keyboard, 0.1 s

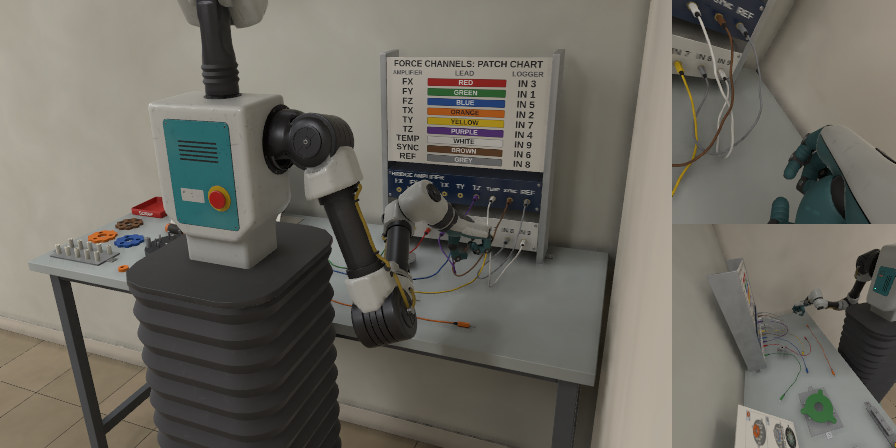R 290 600 1281, 17 98 13, 95 -19 24, 10, tips 17 29 106, 17 64 108, 6 44 74, -10 40 66, -22 39 60. Base. Camera 736, -2 36 93, 100 5 0

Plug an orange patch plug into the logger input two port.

> a3 f4 s5 k2 q3
